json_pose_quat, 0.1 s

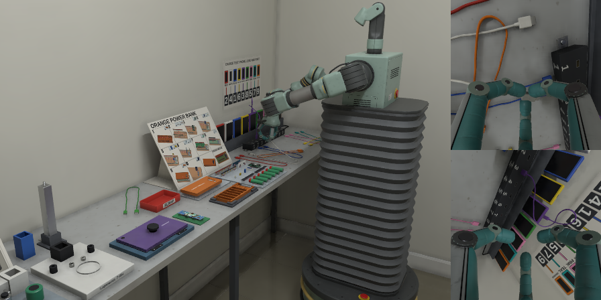R 535 -223 238, 73 0 -69, 69 0 73, 36, tips 0 -26 133, 23 13 133, -23 13 133. L 539 -41 63, 19 0 -98, 95 24 19, 10, tips 0 13 132, 11 -3 131, -13 -8 132. Base. Camera -462 1926 679, 52 -81 -29, -84 -54 0
{"right": {"position": [0.535, -0.223, 0.238], "rotation": [0.280, 0.649, 0.649, 0.281], "gripper": 0.036, "thumb": [0.000, -0.026, 0.133], "index": [0.023, 0.013, 0.133], "middle": [-0.023, 0.013, 0.133]}, "left": {"position": [0.539, -0.041, 0.063], "rotation": [0.076, 0.613, 0.784, 0.062], "gripper": 0.010, "thumb": [0.000, 0.013, 0.132], "index": [0.011, -0.003, 0.131], "middle": [-0.013, -0.008, 0.132]}, "base": [0.000, 0.000, 0.000]}

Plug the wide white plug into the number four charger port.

{"right": {"position": [0.535, -0.224, 0.238], "gripper": 0.037}, "left": {"position": [0.516, -0.024, 0.108], "rotation": [0.132, 0.596, 0.785, 0.102], "gripper": 0.000, "thumb": [0.000, 0.004, 0.127], "index": [-0.002, 0.001, 0.123], "middle": [0.002, 0.001, 0.123]}}
